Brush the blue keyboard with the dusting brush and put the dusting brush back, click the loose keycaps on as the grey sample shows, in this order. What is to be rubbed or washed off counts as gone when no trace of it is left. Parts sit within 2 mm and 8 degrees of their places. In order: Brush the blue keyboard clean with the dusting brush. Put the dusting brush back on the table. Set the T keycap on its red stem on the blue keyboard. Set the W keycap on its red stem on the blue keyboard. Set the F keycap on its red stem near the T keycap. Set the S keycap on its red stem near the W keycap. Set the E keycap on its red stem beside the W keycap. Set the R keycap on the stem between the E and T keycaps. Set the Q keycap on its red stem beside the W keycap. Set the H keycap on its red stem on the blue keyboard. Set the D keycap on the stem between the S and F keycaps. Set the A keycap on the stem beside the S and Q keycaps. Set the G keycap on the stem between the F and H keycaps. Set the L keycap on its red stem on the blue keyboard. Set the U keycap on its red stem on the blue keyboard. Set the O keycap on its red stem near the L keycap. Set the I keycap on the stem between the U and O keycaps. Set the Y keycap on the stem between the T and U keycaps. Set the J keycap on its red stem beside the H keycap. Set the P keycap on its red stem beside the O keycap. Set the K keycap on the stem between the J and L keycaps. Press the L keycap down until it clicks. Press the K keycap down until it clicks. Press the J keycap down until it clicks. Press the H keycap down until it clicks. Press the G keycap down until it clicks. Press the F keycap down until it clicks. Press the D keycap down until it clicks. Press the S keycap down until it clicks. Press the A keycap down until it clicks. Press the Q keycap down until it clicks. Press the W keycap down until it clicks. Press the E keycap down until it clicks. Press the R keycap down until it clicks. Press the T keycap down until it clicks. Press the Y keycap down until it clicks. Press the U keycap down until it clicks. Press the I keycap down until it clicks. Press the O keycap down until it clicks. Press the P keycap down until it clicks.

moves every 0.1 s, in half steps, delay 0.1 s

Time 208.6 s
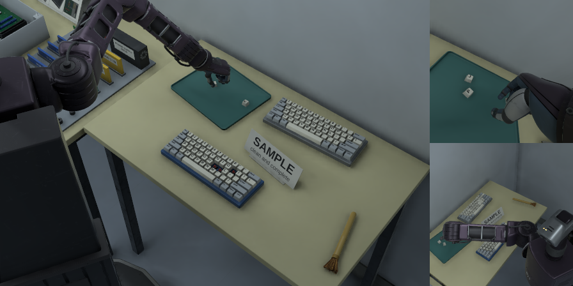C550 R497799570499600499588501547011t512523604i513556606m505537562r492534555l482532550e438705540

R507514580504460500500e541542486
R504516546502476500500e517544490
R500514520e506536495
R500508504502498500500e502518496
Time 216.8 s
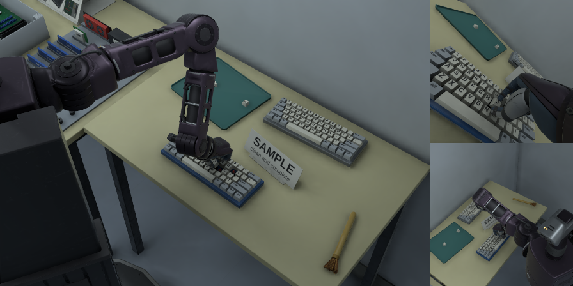C550 R495804490499600500567501574007t514524605i513552605m505537554r491536548l482534544e485707509

hold
Ri499503501
R498496502
R498490504e497492506
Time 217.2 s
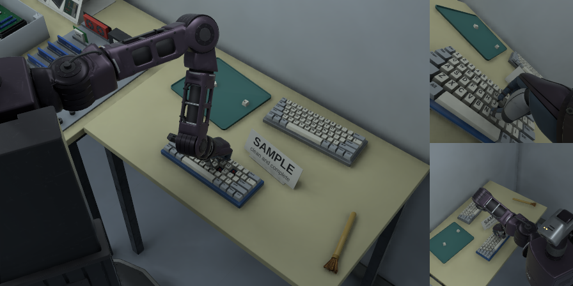C550 R495804490499600500567501574011t514522605i513555605m505537554r491536548l482534544e485707509

R498482518500494498500i500502500m500500501r500500501l500500501e486486521
R496474543500486498500t499500500i500500499m500501503e470478543
R495474577500474500500m500500504r501498503e449474559
R496482611500462500500m500500502r500498503l501498503e441470562
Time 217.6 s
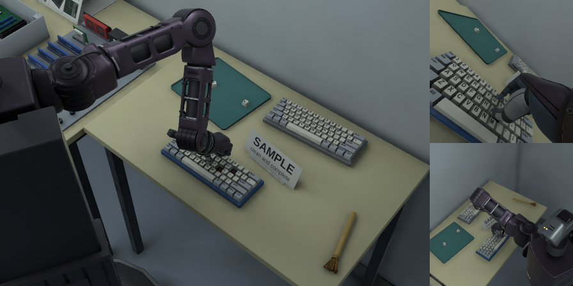C550 R495801493500600500564500577012t514522605i512557605m505537556r491536549l482534545e482704513

R496490633500454500500m500500502r500499502
R497494645500452500500m500500502r500500502l500499503
R495496645500452500500r500500502
R495498645500450498500m500500502e460488528
